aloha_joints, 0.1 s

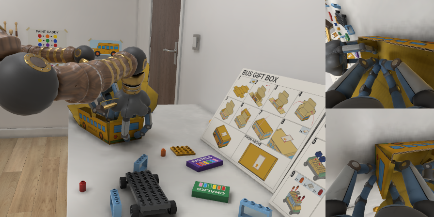R joints 63 54 -94 105 64 -74 -11, 666 -193 31, 17 37 -91, 59 70 40, 35, tips 0 -27 178, 30 0 177, 0 27 178, -27 0 178. L joints 42 52 -94 103 70 -51 12, 643 -99 72, 13 -71 -69, -69 44 -58, 0, tips 0 10 179, 12 -1 180, -2 -10 178, -14 1 180. Torso joints 323. Base. Camera 191 -1131 371, 53 82 -23, 84 -53 6
[0.734, 0.908, -1.640, 1.790, 1.218, -0.895, 0.208, 0.00, 0.000, 0.010, 0.179, 0.012, -0.001, 0.180, -0.002, -0.010, 0.178, -0.014, 0.001, 0.180, 1.101, 0.937, -1.633, 1.830, 1.113, -1.289, -0.194, 0.18, 0.000, -0.027, 0.178, 0.030, 0.000, 0.177, 0.000, 0.027, 0.178, -0.027, 0.000, 0.178, 0.323, 0.000, 0.000, 0.000]

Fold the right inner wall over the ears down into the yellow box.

[0.699, 0.888, -1.650, 1.749, 1.189, -0.857, 0.213, 0.00, 0.000, 0.005, 0.177, 0.007, 0.001, 0.177, -0.001, -0.005, 0.176, -0.007, 0.001, 0.176, 1.102, 0.936, -1.633, 1.830, 1.114, -1.288, -0.196, 0.17, 0.000, -0.028, 0.177, 0.031, 0.000, 0.177, -0.001, 0.026, 0.177, -0.026, 0.001, 0.177, 0.323, 0.000, 0.000, 0.000]
